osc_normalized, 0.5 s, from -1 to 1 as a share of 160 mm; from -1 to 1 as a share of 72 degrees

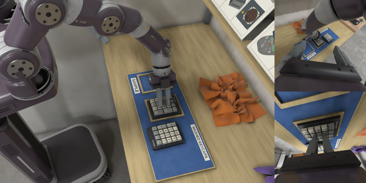R 476 -300 908, -12 -46 -88, 97 -26 0, 21. L 369 -109 1161, 41 -74 -53, -87 -49 1, 94. Base. Camera 126 -725 1678, 29 54 -79, 88 -47 0

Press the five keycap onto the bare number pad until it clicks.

[0.002, -0.001, 0.035, 0.001, 0.002, 0.000, 1.00, 0.000, 0.000, 0.000, 0.000, 0.000, 0.000, -1.00, 0.000, 0.000, 0.000]
